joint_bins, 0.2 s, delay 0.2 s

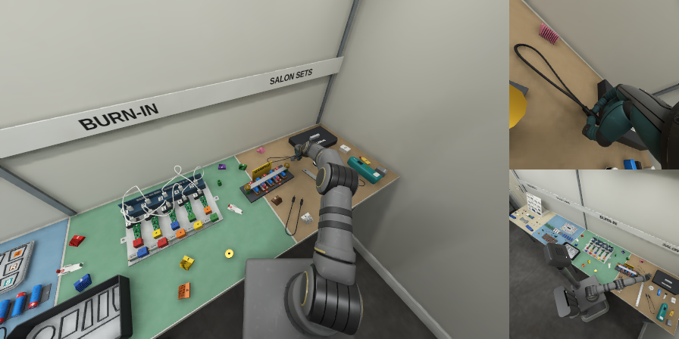R joints 16 63 10 59 7 14 -29, 712 -81 33, 15 -8 -99, 98 13 14, 1, tips 15 29 89, 15 47 91, 5 38 53. Torso joints 548. Base. Head 0 48. Camera 19 158 698, 67 0 -74, 0 -100 0

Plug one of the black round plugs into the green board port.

101 114 88 121 124 154 176 1 128 128 128 128 128 128 128 128 128 128 128 128 128 128 128
